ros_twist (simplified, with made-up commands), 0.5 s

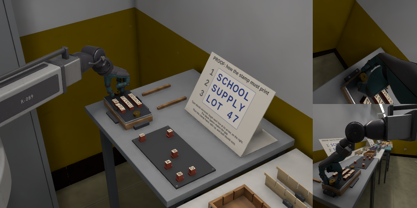R 592 357 55, -1 -2 -100, 89 46 -2, 32, tips 15 24 122, 24 71 123, 7 71 123, -9 31 78, -19 32 71. Base. Camera 175 -1033 963, 32 76 -56, 91 -41 -4

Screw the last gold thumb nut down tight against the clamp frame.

twist: {linear: {x: -0.001, y: -0.004, z: 0.001}, angular: {x: 0.01, y: -0.01, z: 2.10}}
gripper: {position: 0.032}
thumb: {thumb_x: 0.000, thumb_y: 0.000, thumb_z: 0.000}
index: {index_x: 0.000, index_y: 0.000, index_z: 0.000}
middle: {middle_x: 0.000, middle_y: 0.000, middle_z: 0.000}
ring: {ring_x: 0.000, ring_y: 0.000, ring_z: 0.000}
little: {little_x: 0.000, little_y: 0.000, little_z: 0.000}
cmd_vel: {linear: {x: 0.000, y: 0.000}, angular: {z: 0.000}}
